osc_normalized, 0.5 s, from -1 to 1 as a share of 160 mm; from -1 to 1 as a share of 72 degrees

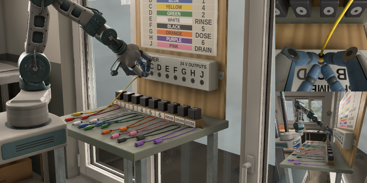R 627 35 168, 76 1 -65, 45 71 54, 12, tips 0 -20 155, 19 0 156, 0 11 153, -12 0 154. Base. Camera -643 -1367 523, 64 73 -23, 75 -66 -2

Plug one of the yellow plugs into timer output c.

[0.046, 0.009, -0.006, 0.000, 0.000, 0.000, 1.00, 0.000, 0.010, -0.003, -0.015, 0.000, -0.010, 0.000, -0.020, -0.001, 0.022, 0.000, -0.006, 0.000, 0.000, 0.000]
